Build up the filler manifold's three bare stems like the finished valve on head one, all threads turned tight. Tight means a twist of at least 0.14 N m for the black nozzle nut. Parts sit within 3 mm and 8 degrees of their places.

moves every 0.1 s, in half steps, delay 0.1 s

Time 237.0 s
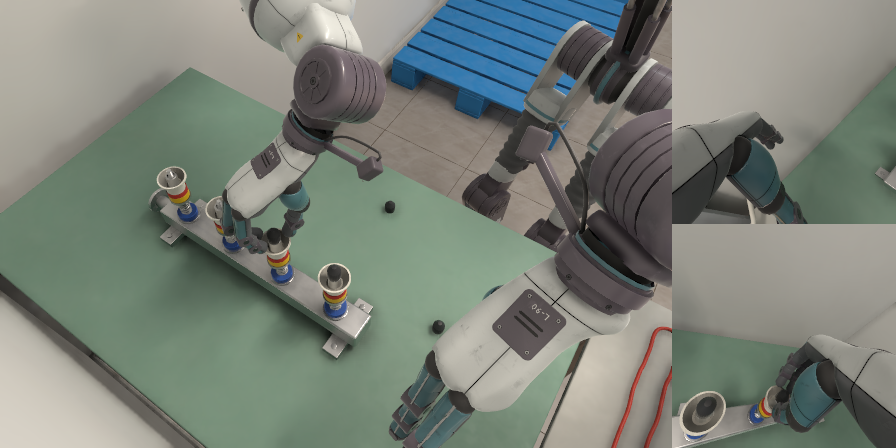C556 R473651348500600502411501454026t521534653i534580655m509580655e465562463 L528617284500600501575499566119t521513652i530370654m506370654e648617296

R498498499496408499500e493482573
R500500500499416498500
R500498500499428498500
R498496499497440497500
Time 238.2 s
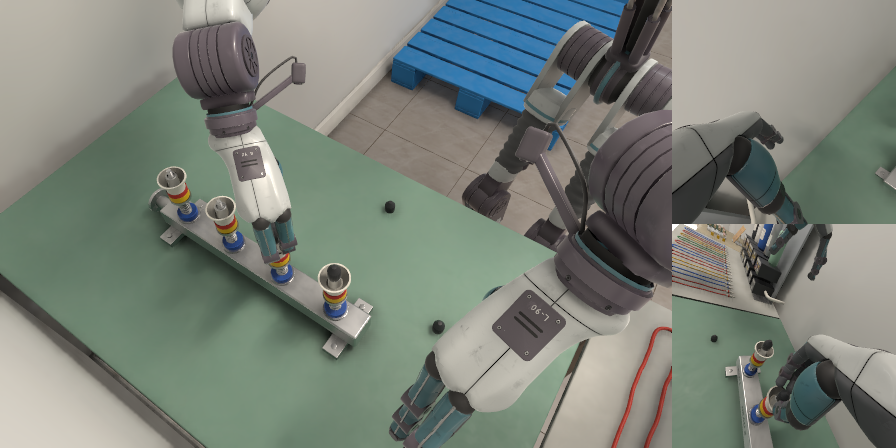C556 R474651348500600500532500405023t521537653i534580655m509580655e463564480 L528618284500600501575499566119t521513652i530370654m506370654e648617295

R501502498500428500500e512608466
R501502498502420501500t500503500i500496500m500496500e516586440
R501502498502410501500t500505500i500494500m500494500
R502504499502422499500t500505500i500494500
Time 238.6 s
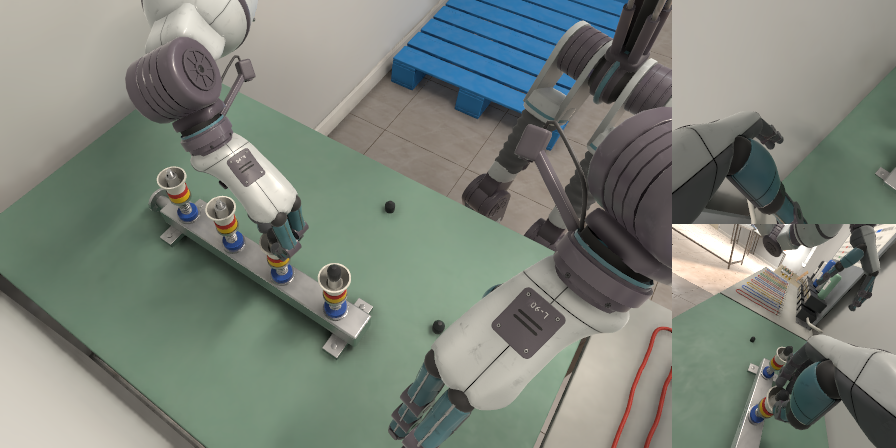C556 R474651348499600499577500437020t522538653i534578655m509578655e465584473 L528617284500600501575499566119t521513652i530370654m506370654e648617295

R503500497502458499500t500499500i500494500m500494500
Ri500494500m500494500
R500500500501498502500t499500499i500494500m500494500
Ri500494499m500494499
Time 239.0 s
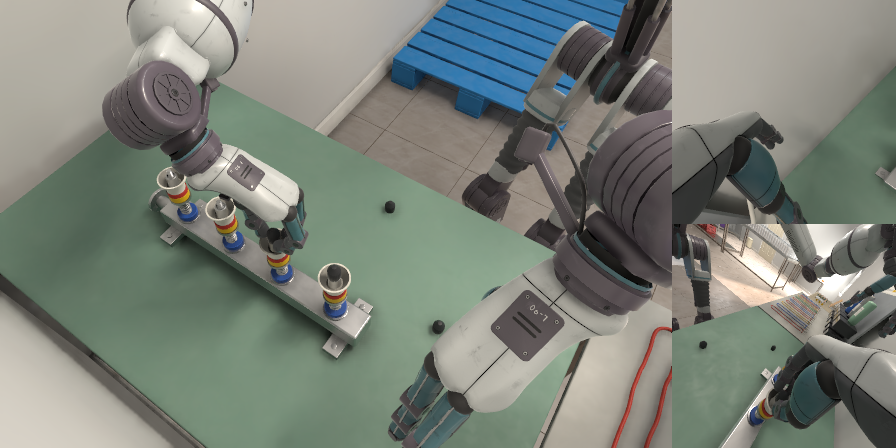C556 R474651347501600499592499460014t522536654i534570655m509570655e467587463 L528617284500600501575499566119t521513652i530370654m506370654e648617295

Rt499505499i500498499m500498499
Rt500512497i499496498m499496497
R498500499502520501500t501519495i498494497m499494496e497492518
R498500501502558501500t501520494i498492497m499493496
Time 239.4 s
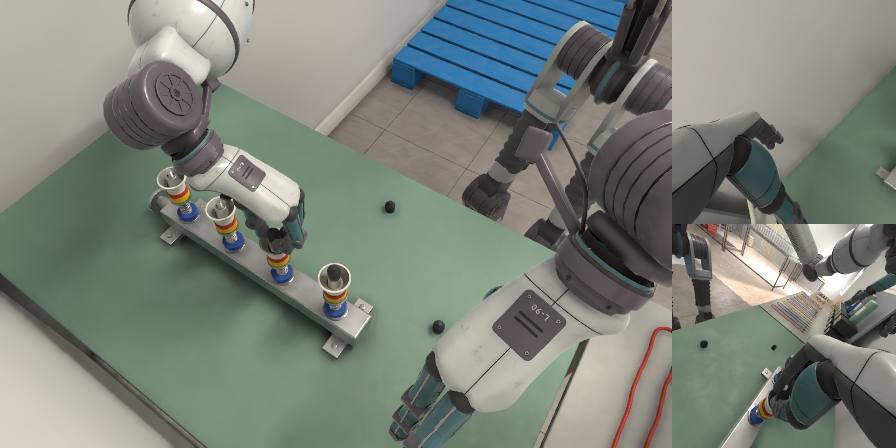C556 R474651347500600499592500461011t522537653i534568655m509568654e467587462 L528617284500600501575499566119t521513652i530370654m506370654e648618295

R498498501500582500500t501515496i498494498m500495498e487476582
R499498502498584499500t501512497e484444577
R498498499496578501500t502514496i498492497e486422561
R498498499496572501500t503516495i498491496m499492496e491416543
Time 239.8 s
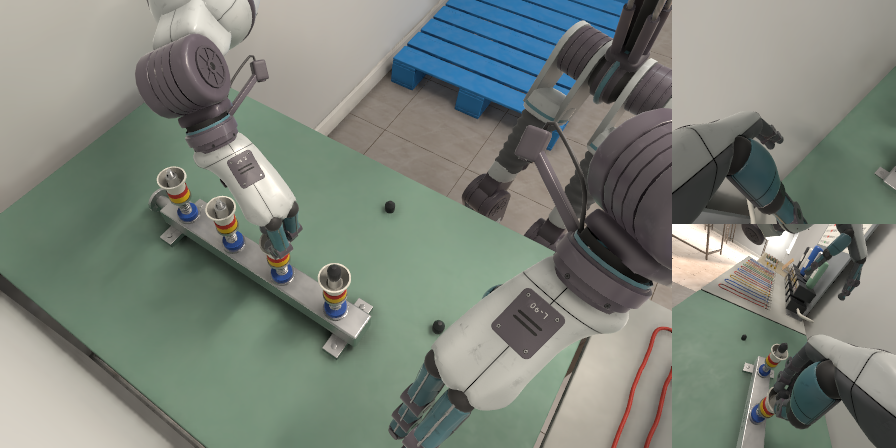C556 R474651347500600501555501417009t521540653i534569655m509569654e465581475 L528617284500600501575499566119t521513652i530370654m506370654e648618295

R498498501498562499500t503517495
R498498501498554499500t504517495i498491497e497450518
R498498501499552502500e498448508
R498498501499552502500e500454500
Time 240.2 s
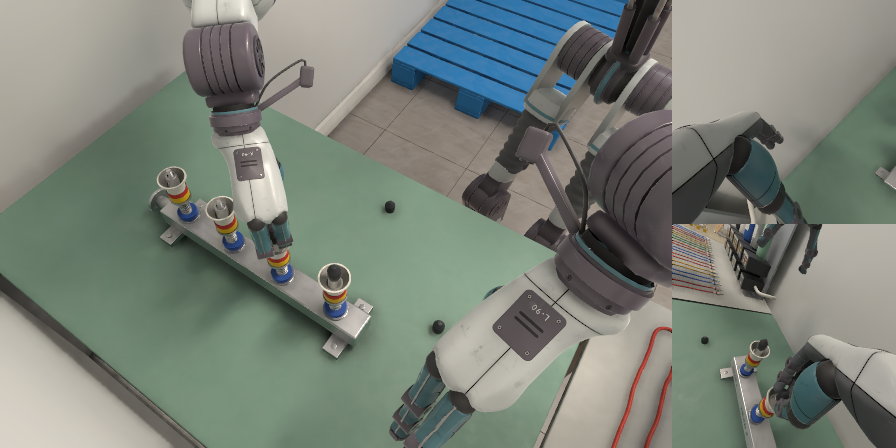C556 R474652348500600500513500401008t520540653i534569655m509568654e463566481 L528618284500600501575499566119t521513652i530370654m506370654e648617296

R499498502500554500500
R499498502500556500500
R498498501500556500500
R498498501500560500500t506516495e500514487
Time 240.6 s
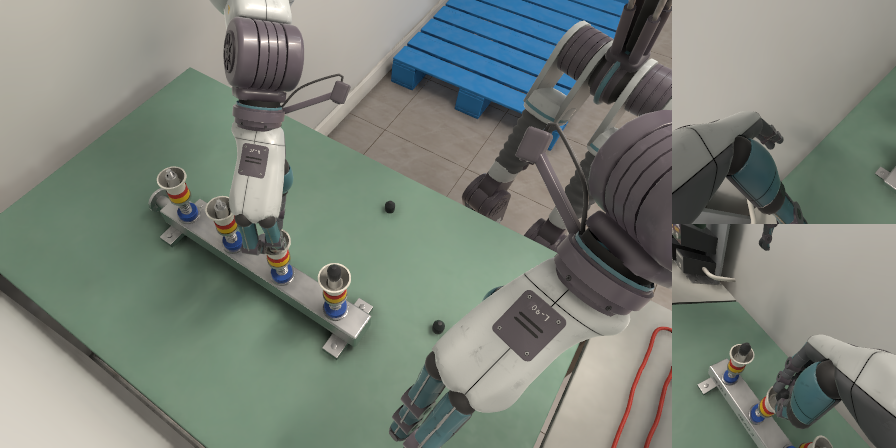C556 R474652348500600501474501404008t519541653i534568655m509569654e463561481 L528618284500600501575499566119t521513652i530370654m506370654e648617295

R498498501499572502500
R498498501499582502500e502518457
R498498501500594500500t508516495m500491496
R498498501500602500500e509514413
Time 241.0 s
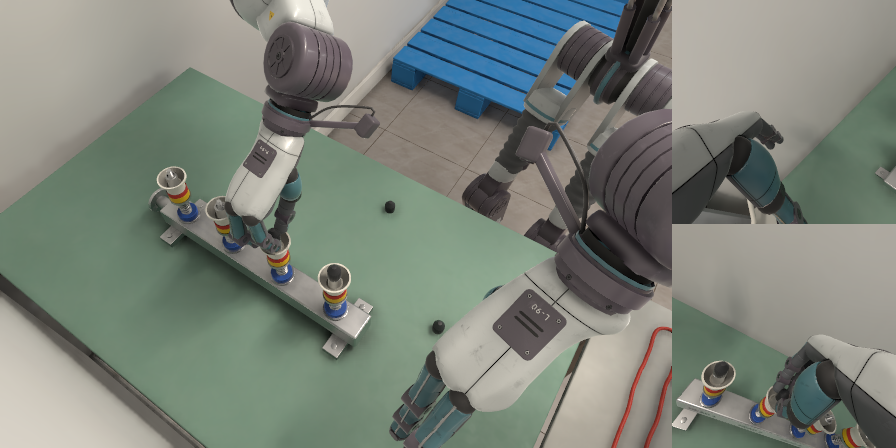C556 R474651348501600500427501431007t519541652i535568655m509569654e463565476 L528617284500600501575499566119t521513652i530370654m506370654e648617295

R498500501502608501500t508516496i497490496
R500500500504608501500e520520389
R500500500504610501500
R502502499504608501500t511518495m499497499e529512394
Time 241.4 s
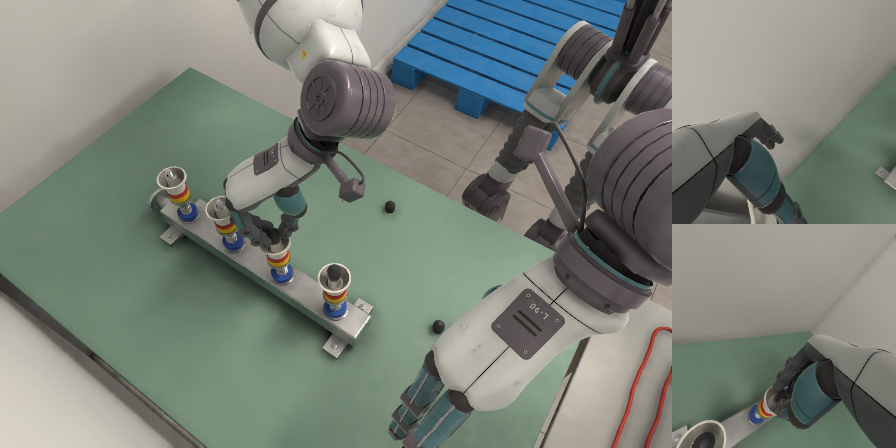C556 R473651348501600499400501493007t518539653i534568655m509565653e466570458 L528617284500600501575499566119t521513652i530370654m506370654e648617295

R502502499504576501500e523488421
R503500497504534501500
Rt513518495i497490496m500496498
hold
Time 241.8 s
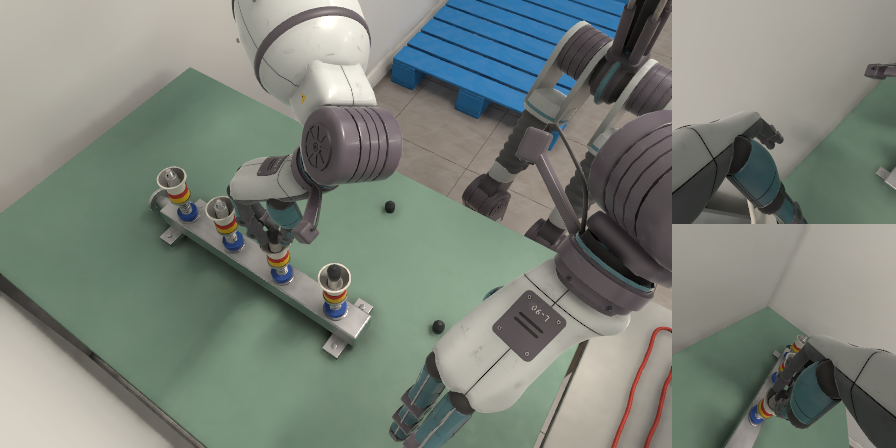C556 R473651348500600500411500546007t520540653i534568655m509567654e470571443 L528617283500600501575499566119t521513652i530370654m506370654e648617295

Rt509516495i497490496
Rt504507498i499495498m500498499
R498500499t499500500i501500500m499500500
R498500499498498499500t499500500m500501500
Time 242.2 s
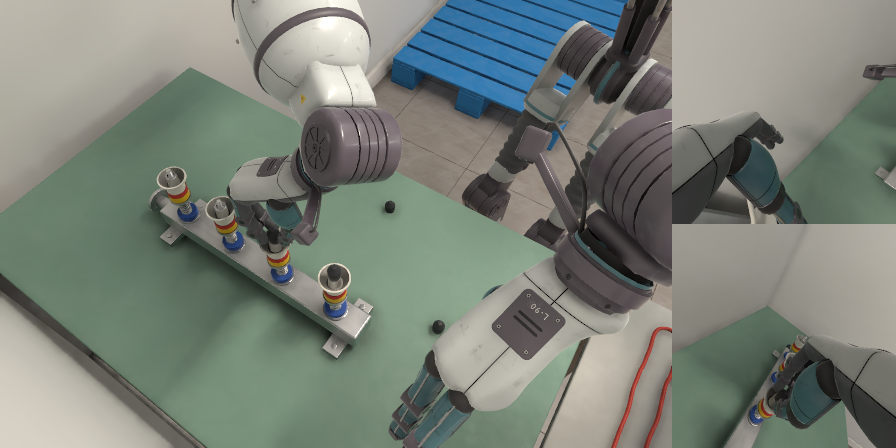C556 R473651348500600501411500546008t521539653i534569655m509567654e470571442 L528617284500600501575499566119t521513652i530370654m506370654e648617295

R498500499498496499500t500499500i500501500m500501500
R499502498500472500500i499501500m500501500
R499502498500436500500t501499500i499503500m500502500e484474547
R500500500500412500500t501495500i500507500m500508500
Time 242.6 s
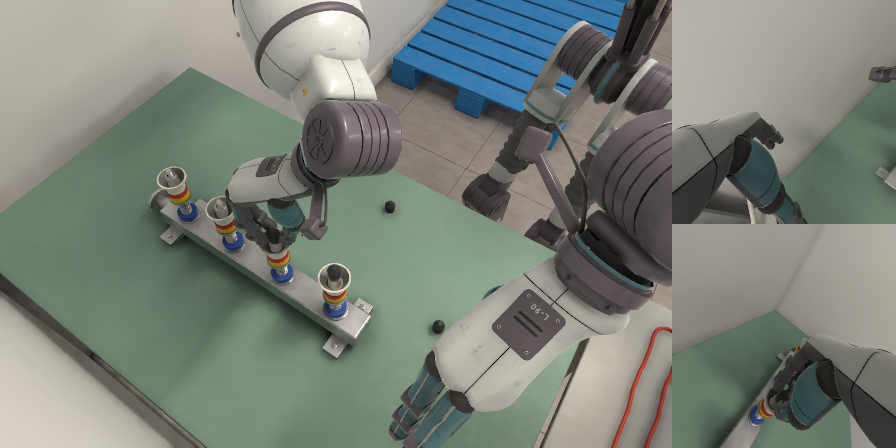C556 R473651348500600500408500538011t519537653i535570655m509568654e470570445 L528618284500600501575499566119t521513652i530370654m506370654e648617295

R500498500500406500500t502493500i500510500m500514501e478470583
R500500500500408500500
R500500500498408499500t501499500m500505501e484482591
R500500500499406498500t500503500
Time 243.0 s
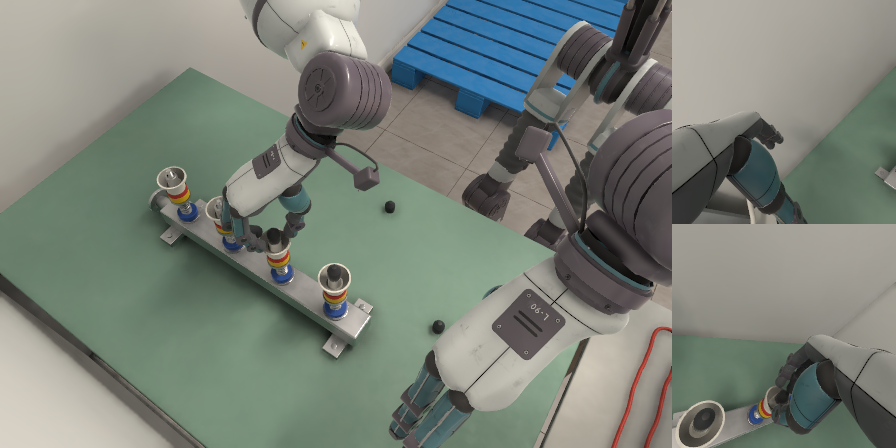C556 R473651348499600502406500465030t521531653i534580655m509581655e465564460 L528618284500600501575499566119t521513652i530370654m506370654e648618295

R499498502499406498500t500504500e492484583
R499500502497412497500
R502500501497420497500t500502500e500466544
R502502501499428498500
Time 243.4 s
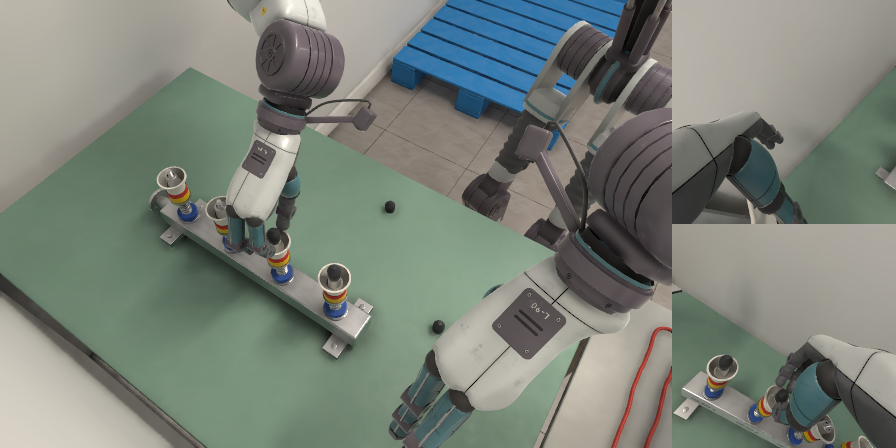C556 R473651348499600502443501418026t521534653i534580655m509581655e464560476 L528617284500600501575499566119t521513652i530370654m506370654e648617295

R499496498499440498500e502464509
R500502500499448498500
R498500499499452498500
R498498499501460498500
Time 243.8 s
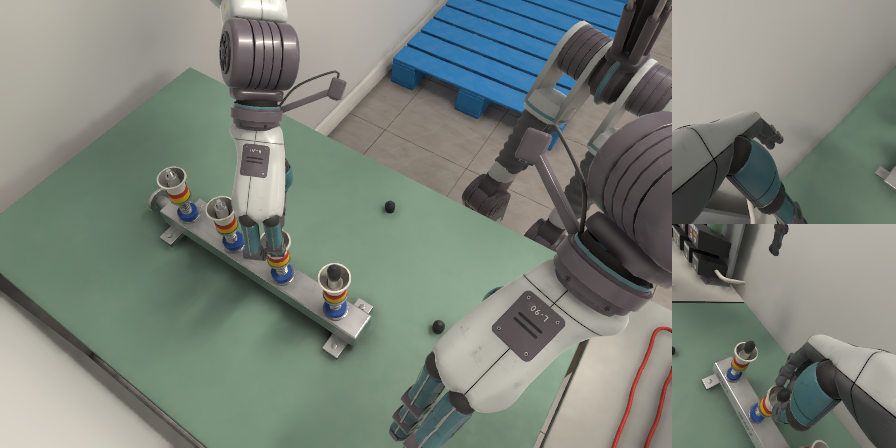C556 R474652348499600501491500400025t521535653i534580655m509581655e464553479 L528618284500600501575499566119t521513652i530370654m506370654e648618295

R499498498501478498500
hold
hold
hold
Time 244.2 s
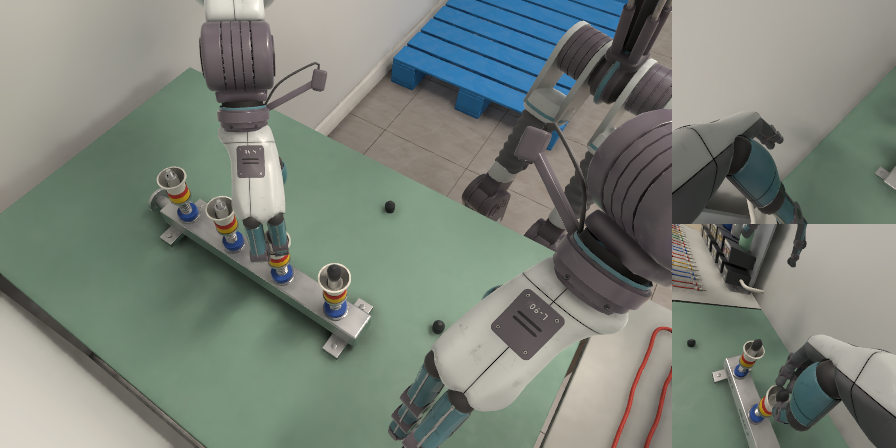C556 R474651348499600500505500400025t521535653i534580655m509581655e464553478 L528617284500600501575499566119t521513652i530370654m506370654e648618295

Rt500503500i500496500m500497500
R502500501t500505500i500494500m500494500
Rt500505500i500494500
R502498499t500505500i499494500m500494500
Rt500499500i499494500m500494500
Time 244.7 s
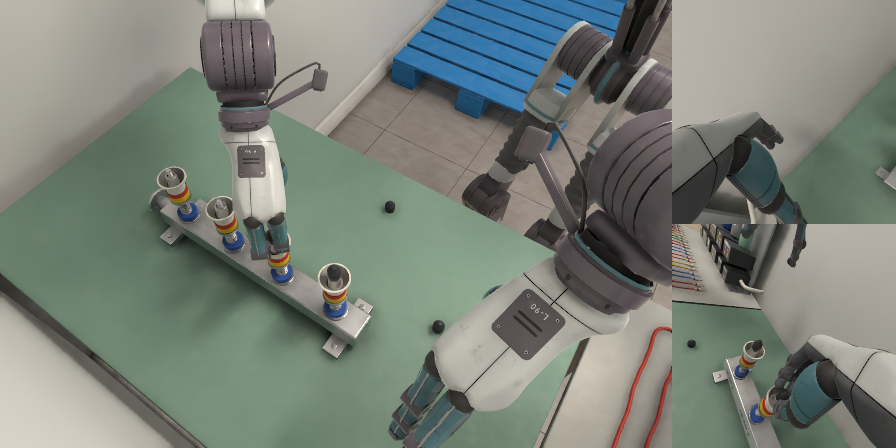C556 R474651348500600500505500400017t521539653i534575655m509576655e464553478 L528617284500600501575499566119t521513652i530370654m506370654e648618295

Ri500494500m500494500
Ri500493499m500494499
Rt501507499i500497499m500497499
Rt502518495i498494497m500494496
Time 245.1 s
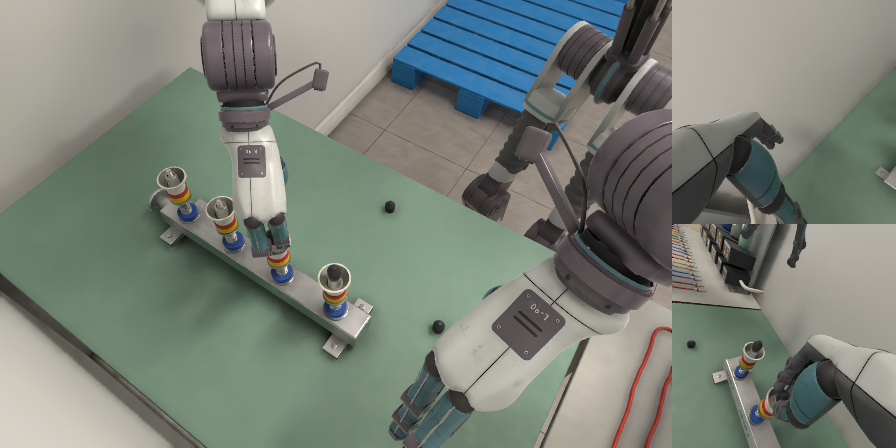C556 R474651347500600500505500400012t521537654i534569655m509570655e464553478 L528617284500600501575499566119t521513652i530370654m506370654e648618295

Rt503527491i498491496m499490494
Rt502521494i498492497m499492496
hold
R501498498
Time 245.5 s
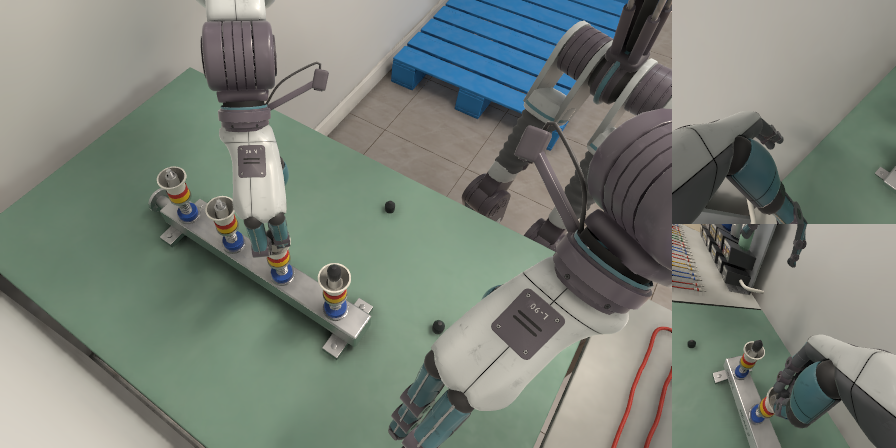C556 R474651348500600500505500400008t522541653i534568655m508570654e464553478 L528617284500600501575499566119t521513652i530370654m506370654e648618295

hold
R501498498t502521493i498490496m500490495
Rt502524492i498489496m500489495
Rt502527490i497488495m500488494
hold
R501498498500510500500
R501498498500530500500i498488495e499518510
R501498498500544500500e497546518
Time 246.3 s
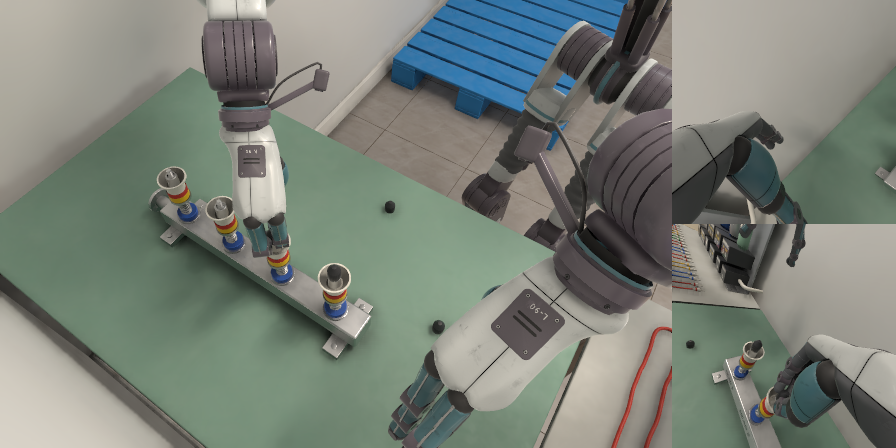C556 R474651348500600500502500400008t522541653i533568654m509570654e464553478 L528617284500600501575499566119t521513652i530370654m506370654e648618295

R498498499500554500500
R498498499498562499500
R499498498498566501500t506525491i498491496
R497498497499568502500t507518494i498496498m498488494
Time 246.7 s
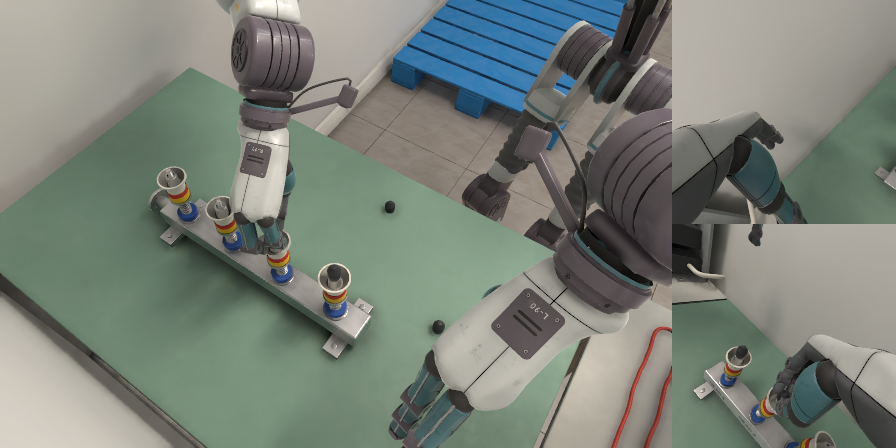C556 R474651348500600501471501404007t518541653i534566654m510572655e463561480 L528617284500600501575499566119t521513652i530370654m506370654e648617295

R496498499500566500500t510521493i498496498m498486493e501514461
R496496499500566500500t512523492i498494498m498485493
R498498499502566501500t513526491i498491496
R498498499502568501500i497490496e508506438
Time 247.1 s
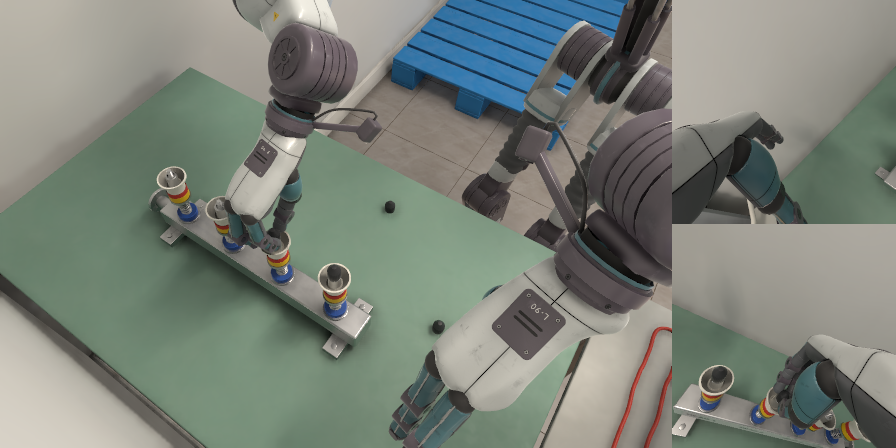C556 R474651348501600500429500429007t515542652i534567654m509571654e464565473 L528617284500600501575499566119t521513652i530370654m506370654e648618295

R498498499501568502500t513526491m499486493
R498498501504564501500i497492497
R498498501504544501500e508506452
R499498502502520501500t515526491
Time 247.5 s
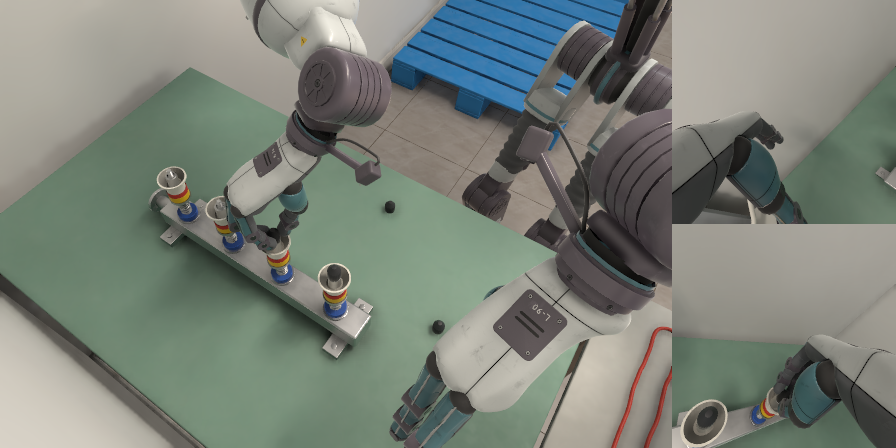C556 R474651347501600499403500476006t515542652i533566654m509571655e465568461 L528617284500600501575499566119t521513652i530370654m506370654e648617295

hold
Rt516527490i498491496m498485492
Rt513523493i498492497m499487494
R498500501t503510498i499497499m500494498
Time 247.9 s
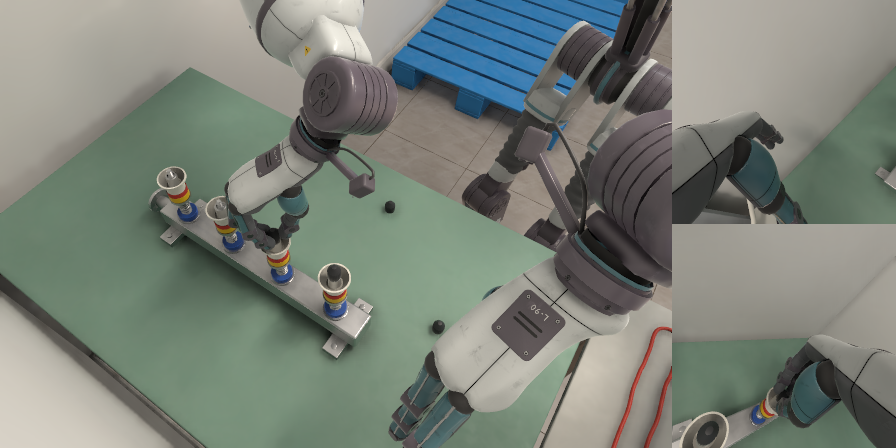C556 R474651347500600499401500484007t519542653i533566654m509572655e466568459 L528617284500600501575499566119t521513652i530370654m506370654e648617295

R498500501502500501500t496500500i499500500m501500500
Rt496500500i500501500
R499500504502496501500t498500499i500501500m500500499
R499502504501468498500t499500499i500502500m500501499
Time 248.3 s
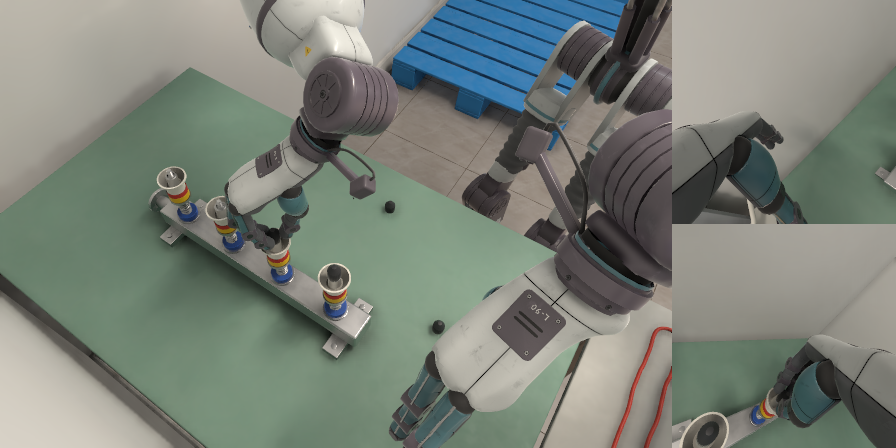C556 R474651347500600500401500484010t517540653i533567654m509573656e466568458 L528617284500600501575499566119t521513652i530370654m506370654e648618295

R499502502501434498500t499499499i500503500m500502499e490484564
R499500504500414500500t500495499i500509500m500507499
R499500502500408500500t503494500i500512500m500508500e492482579
R501504502501408498500t505494500m500505500
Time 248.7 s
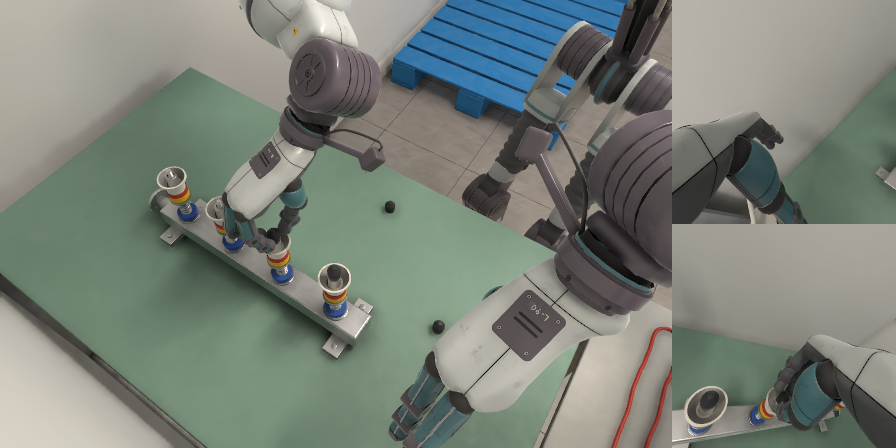C556 R473651347500600501415500447016t516537652i534571654m509576654e464565469 L528617284500600501575499566119t521513652i530370654m506370654e648617296

R502502499501410498500t504499501i500505501e497470553
R502500501499420498500t503502501e499460531
R500498500499434498500
R501500502499442498500t501502500
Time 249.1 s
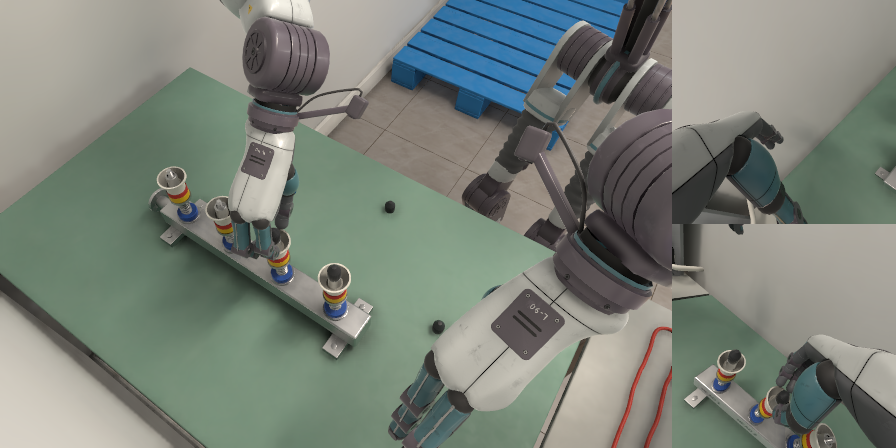C556 R474651347499600502463501407028t520533653i534581655m509581654e463559479 L528617284500600501575499566119t521513652i530370654m506370654e648617295

R500498500498456499500e501484502
R498500499498476499500t500501500
hold
R502502501
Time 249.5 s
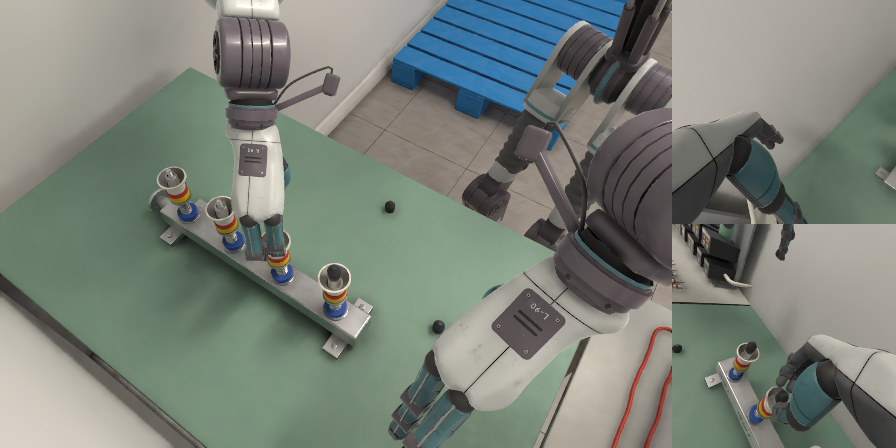C556 R474651347499600501493500400026t521535653i534581655m509581654e464556479 L528617284500600501575499566119t521513652i530370654m506370654e648617295

hold
hold
hold
R499502502
hold
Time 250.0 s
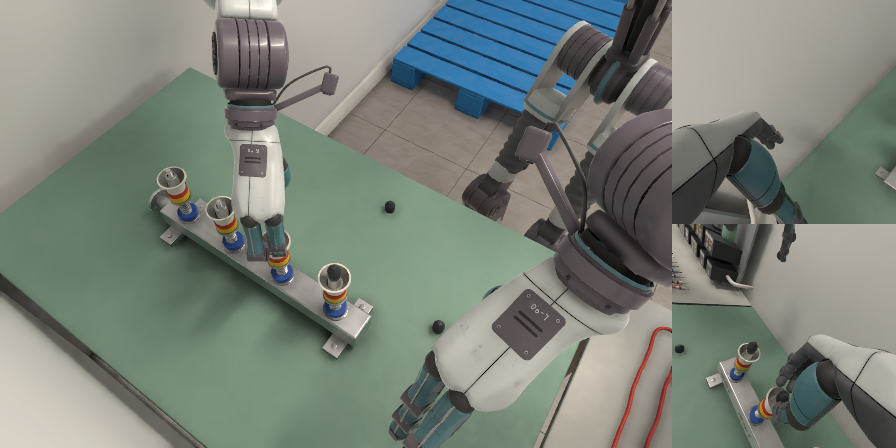C556 R474651347499600500495500400025t521535653i534581655m509581654e464556479 L528617284500600501575499566119t521513652i530370654m506370654e648617295

hold
hold
Rt500504500i500496500m500497500
Rt500505500i500494500m500495500
Rt500505500i500494500
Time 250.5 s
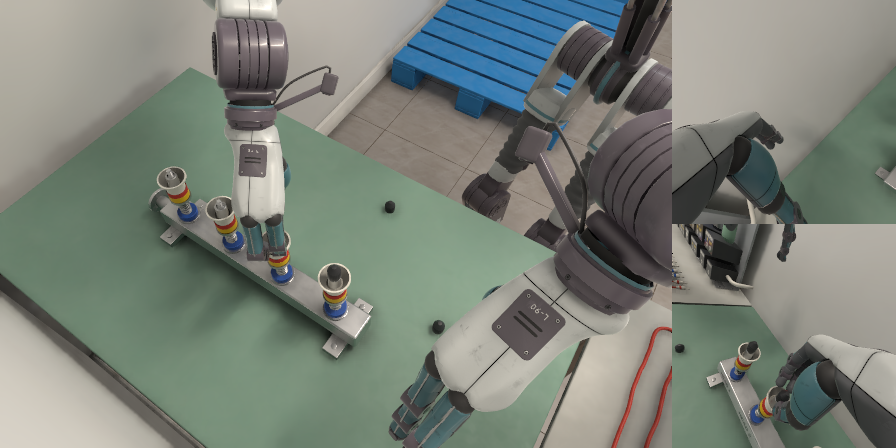C556 R474651348499600500495500400022t521537653i534579655m509579654e464556480 L528617284500600501575499566119t521513652i530370654m506370654e648617295

Rt500501500i500494500m500495500
Ri500494499m500495500
Ri500494499m500495500
Ri500494500m500495500
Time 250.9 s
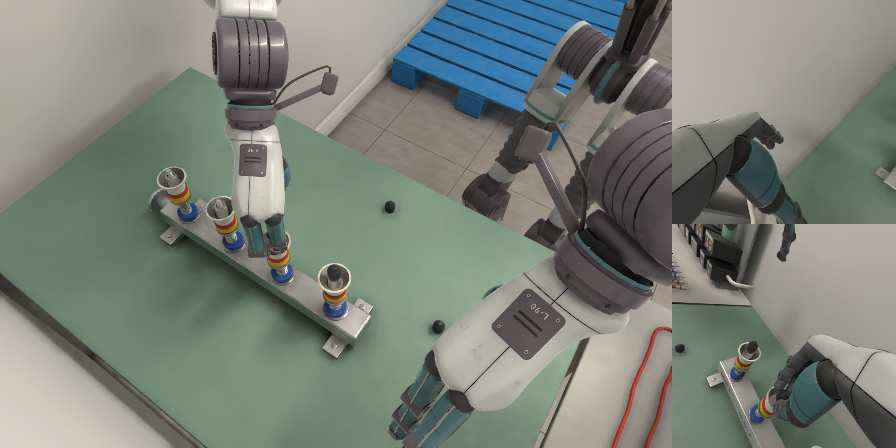C556 R474651348499600500495500400014t521538654i534572655m509574654e464556480 L528617284500600501575499566119t521513652i530370654m506370654e648617295

Rt500505499i500499500m500499500
Rt501516496i499496498m499495497
Rt502525492i498492496m499491495
Rt503528490i497489495m499489494
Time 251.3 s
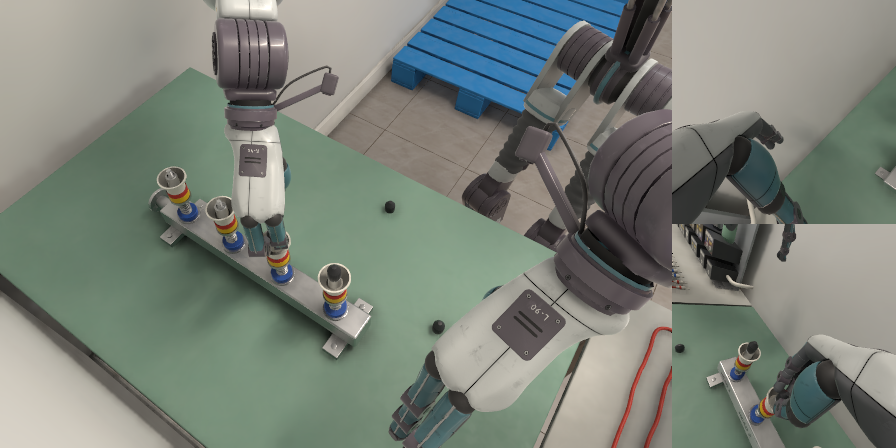C556 R474651348499600500495500400010t521539654i534569655m509571654e464556480 L528617284500600501575499566119t521513652i530370654m506370654e648617295

Rt503527490i497488495m499488494
hold
Rm499488495
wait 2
R499500498500524500500e498526508
R499500498500548500500e498560514
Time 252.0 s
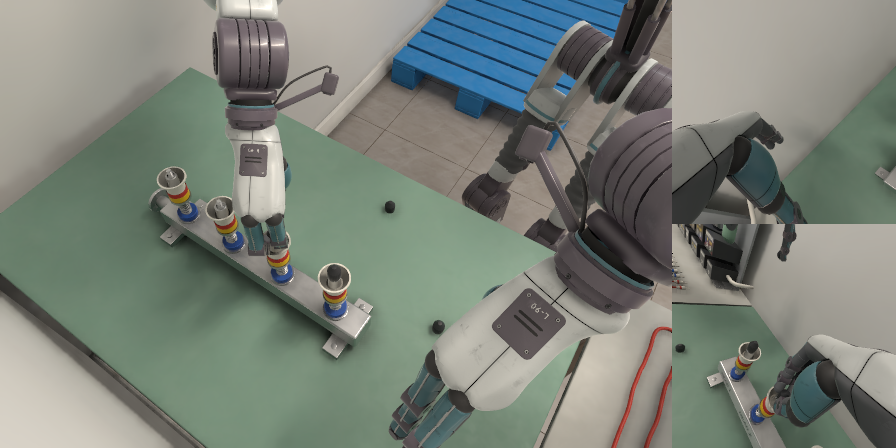C556 R474651348500600501493501400007t522542653i533568654m508570654e464556480 L528617284500600501575499566119t521513652i530370654m506370654e648617295

R498500499500562500500
R496498499498566499500
R494500498498568501500
R494498498499570502500m499486493
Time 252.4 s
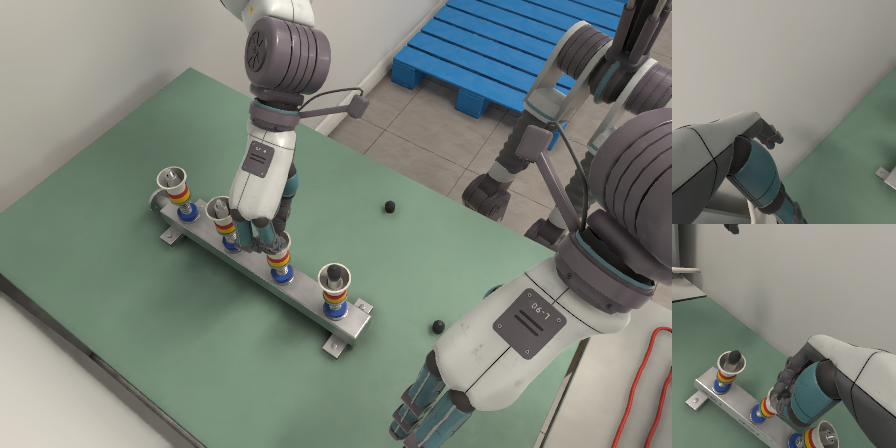C556 R474651348501600500450501413007t517542652i533566653m508572655e463566480 L528617284500600501575499566119t521513652i530370654m506370654e648617295

R494498500501570502500
R494498500502568501500t512525492i498491497e504510445
R496498501500568500500
R495498503501568502500t514526491m500486493e508508436
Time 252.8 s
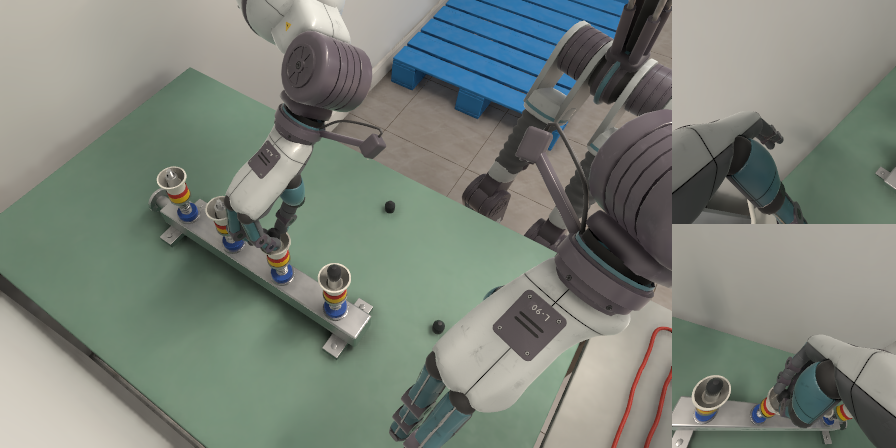C556 R474651347501600500414501448005t514543652i533565653m508572654e464570472 L528618284500600501575499566119t521513652i530370654m506370654e648617295

R495498503501550502500
hold
R494498505502506501500t515525491m499484492
hold
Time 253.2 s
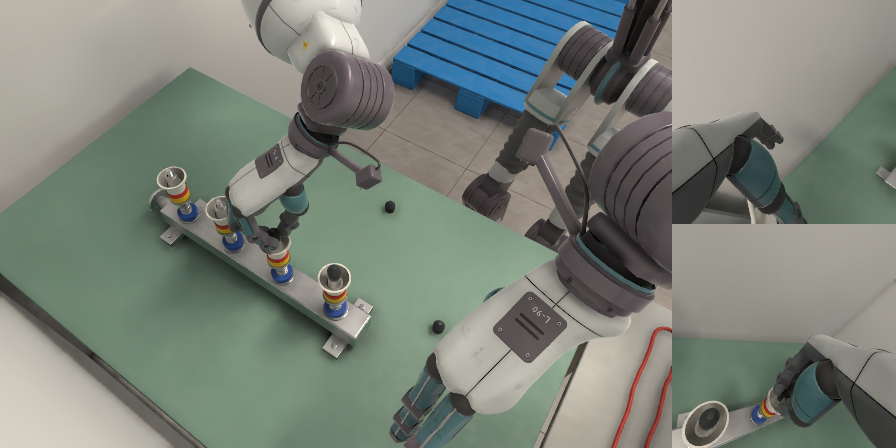C556 R474651347500600499404500474005t514543652i534564653m509573655e465572463 L528618283500600501575499566119t521513652i530370654m506370654e648617295

Rt514522493i498494497m499485493
Rt507510498i499497499m500493497
Rt499500500i500501500m501500500
Rt500499500m500501500
R494500505
Rt502500500i500502500m499500500
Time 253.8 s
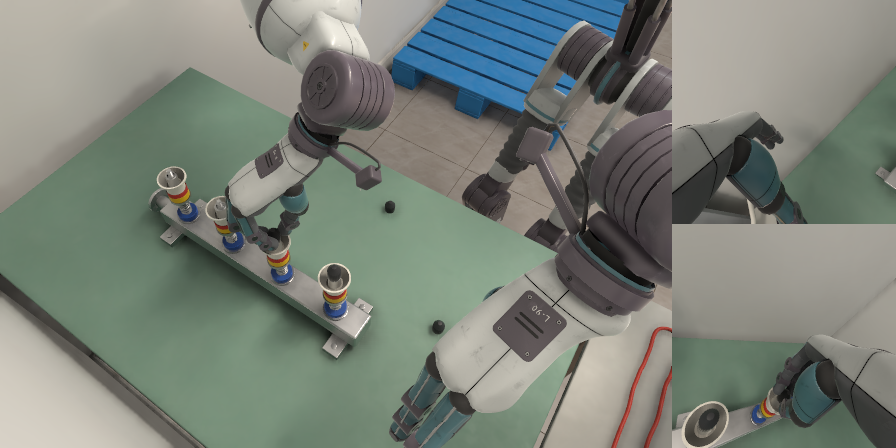C556 R474651347500600500403500474007t512542652i534564653m509575655e465572462 L528617283500600501575499566119t521513652i530370654m506370654e648617295

Rt502499500i500503500m500502500
Rt503496500i500507500m500505500
Rt506492500i500514501m500508500
Rt508489500i500518500m500508499
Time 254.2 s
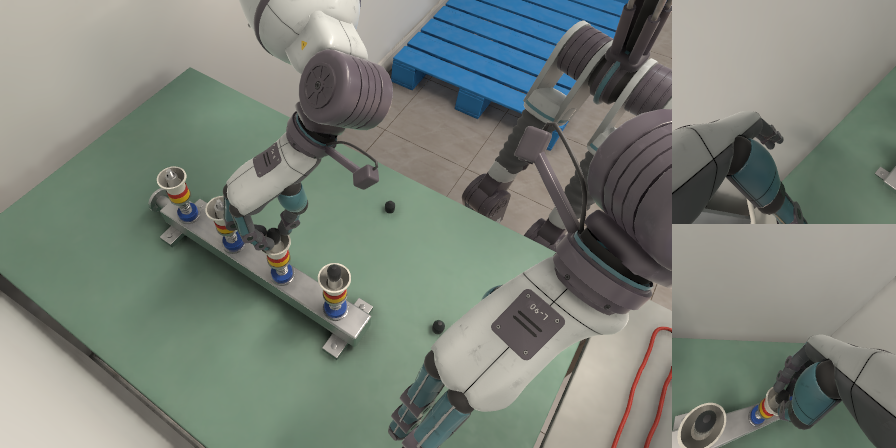C556 R473651348500600500403500475012t514539653i534568653m509576655e465572463 L528617284500600501575499566119t521513652i530370654m506370654e648617295

Rt505494500i499512500m500505499
Rt502499501i499504501
hold
hold
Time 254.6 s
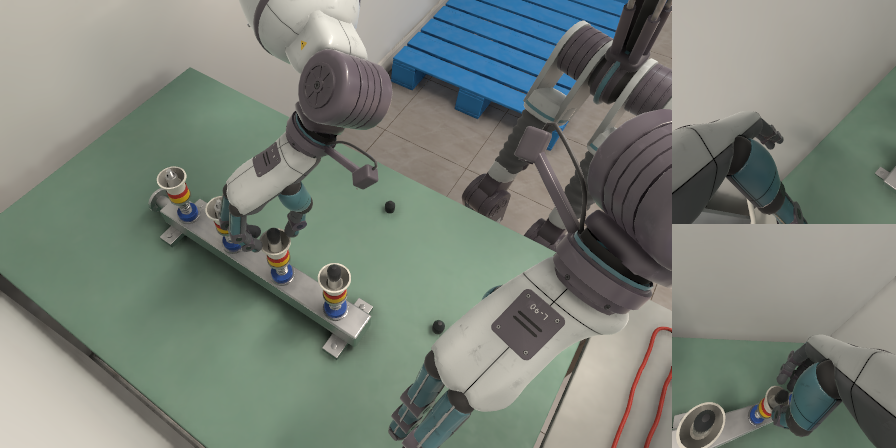C556 R473651348500600500403500475034t521530653i534585654m509584654e465572463 L528618284500600501575499566119t521513652i530370654m506370654e648617295

R500498500t500501500i500499500
R500486500
R502470499
R509450496500496500500e498472499
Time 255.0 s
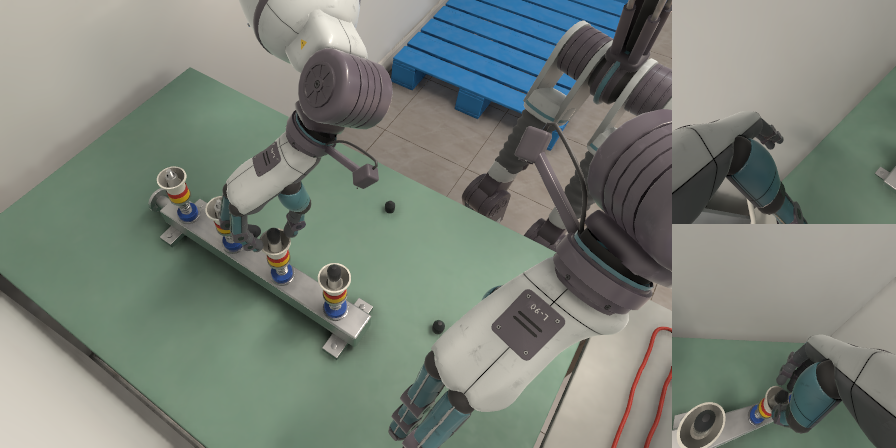C556 R473651348500600500403500475032t521532653i534584655m509584654e465572463 L528618284500600501575499566119t521513652i530370654m506370654e648617295

R519434493500492500500e498462501
R534436491500486500500e501466498
R548452487500482500500e503474490
R561478483502480501500
